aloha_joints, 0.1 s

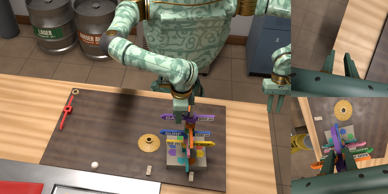R joints 110 22 -90 74 -122 117 -69, 580 -123 1022, 1 0 -100, -99 14 0, 24. L joints 108 65 -107 122 94 -80 76, 491 280 916, 34 -5 -94, -14 -99 0, 24. Torso joints 272. Base. Camera 1270 -294 1890, -67 6 -74, 9 100 -1
[1.886, 1.130, -1.865, 2.135, 1.632, -1.389, 1.333, 0.22, 1.913, 0.389, -1.574, 1.295, -2.128, 2.041, -1.205, 0.22, 0.272, 0.000, 0.000, 0.000]

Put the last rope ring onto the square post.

[1.886, 1.130, -1.865, 2.136, 1.632, -1.389, 1.333, 0.22, 1.920, 0.394, -1.575, 1.298, -2.125, 2.047, -1.210, 0.22, 0.272, 0.000, 0.000, 0.000]
